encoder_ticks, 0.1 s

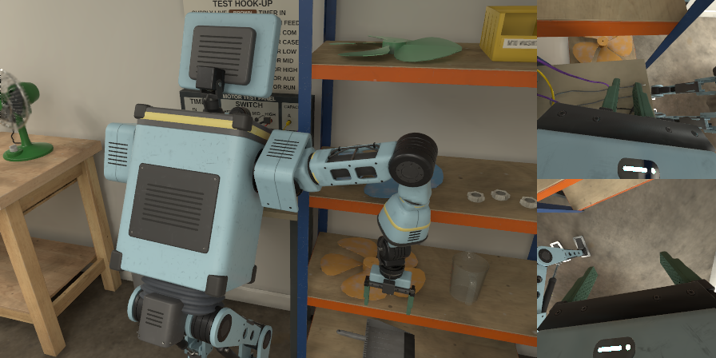R joints 50 115 -97 125 -126 19 -146, 104 -545 713, 0 -1 -100, 0 -100 1, 110. L joints 100 23 -65 106 95 -73 -25, 433 -53 970, -16 -65 -75, -97 23 0, 24. Torso joints 382. Base. Camera -915 -597 1611, 83 34 -44, 37 -93 -3
2619,3359,944,3468,616,2262,385,110,3185,2310,1308,3259,3132,1218,1762,24,382,0,0,2048

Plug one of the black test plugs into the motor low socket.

2618,3358,944,3468,616,2262,385,110,3164,2274,1306,3199,3242,1113,1508,24,382,0,0,2048
